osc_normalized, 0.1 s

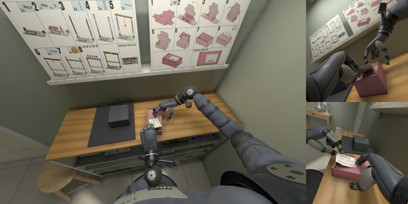R 458 -118 887, -29 28 -91, 36 92 17, 65, tips 15 8 124, 24 85 125, 6 92 126, -10 40 66, -21 39 59. L 390 -47 907, 82 -11 -56, -57 -8 -82, 0, tips 16 -39 123, 17 -52 123, 7 -44 69, -10 -40 61, -21 -40 55. Base. Head -9 49. Camera 125 -11 1422, 65 -10 -75, -15 -99 0

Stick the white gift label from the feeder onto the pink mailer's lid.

[0.000, 0.000, 0.000, 0.000, 0.000, 0.000, -0.05, 0.000, 0.000, 0.000, 0.000, 0.000, 0.000, 0.003, -0.007, -0.003, 0.000, 0.000, 0.000, 0.000, 0.000, 0.000, 0.006, -0.004, -0.006, 0.000, 0.000, 0.000, 1.00, -0.003, 0.014, 0.005, -0.006, -0.017, 0.005, 0.000, -0.003, 0.016, 0.000, 0.000, 0.016, -0.002, -0.001, 0.006, 0.000, 0.000, 0.000, 0.000, 0.000]
